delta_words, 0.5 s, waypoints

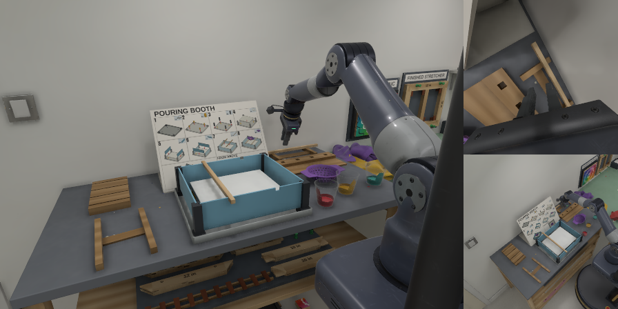R 212 349 1131, -10 91 40, -9 -40 91, 23. Base. Camera 443, -1 34 94, 100 4 0

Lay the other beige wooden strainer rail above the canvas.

R right 47 down 38 away 65 tipaway 5 ccw 13 tipright 2 B500500500
